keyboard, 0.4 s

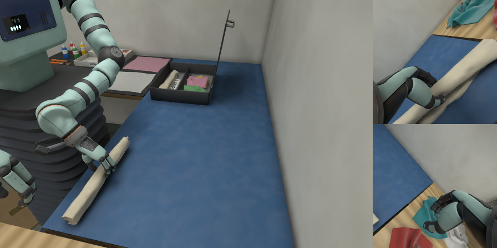R -268 284 212, 0 100 0, 99 0 -16, 29, tips 12 19 105, 18 60 105, 3 60 105. L -252 491 444, 2 100 -1, -98 3 22, 23, tips 13 -23 104, 18 -58 105, 4 -59 105. Base. Camera 527, 0 58 81, 100 0 0

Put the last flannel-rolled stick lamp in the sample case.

L> d2 r22 w1 i1 x14
